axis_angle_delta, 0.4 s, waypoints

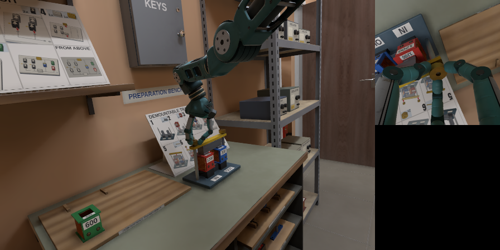R 590 -200 995, 21 14 -97, 81 53 26, 24, tips 0 -20 152, 18 10 152, -17 10 151. Base. Camera 126 383 1203, 63 -75 -20, -78 -62 -11

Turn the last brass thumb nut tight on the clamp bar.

position: 0.1 0.2 0.1; rotation: 0.00 -0.01 -1.00 55.9; gripper: 1.0; thumb: 0.0 1.1 -0.4; index: -1.0 -0.7 -0.5; middle: 0.9 -0.5 -0.5
base: 0.0 0.0 0.0
